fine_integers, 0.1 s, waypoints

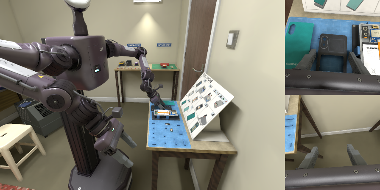R 434 -375 166, 64 9 -76, 14 -99 0, 68. L 488 217 23, 62 15 -77, 17 -98 -5, 77. Base. Camera 559 -687 535, -23 88 -42, 97 24 -2
43442,-37544,16577,-28982,-2071,-10634,6818,48827,21732,2262,-28550,-2144,-10128,7728,0,0,0

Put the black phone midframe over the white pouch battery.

43417,-37600,16573,-28977,-2066,-10630,6818,48777,21677,2233,-28627,-2142,-9935,7427,7,42,5
